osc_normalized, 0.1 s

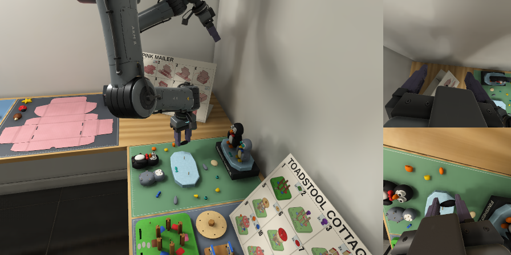R 222 -118 855, 0 0 -100, 89 45 0, 39. L 409 252 1180, 56 0 -83, 0 -100 0, 94. Base. Camera 108 -920 1514, 15 79 -59, 99 -15 5

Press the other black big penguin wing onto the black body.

[-0.183, -0.009, 0.004, -0.001, -0.003, -0.090, 0.38, 0.000, 0.000, 0.000, 0.000, 0.000, 0.000, -1.00, 0.000, 0.000, 0.000]
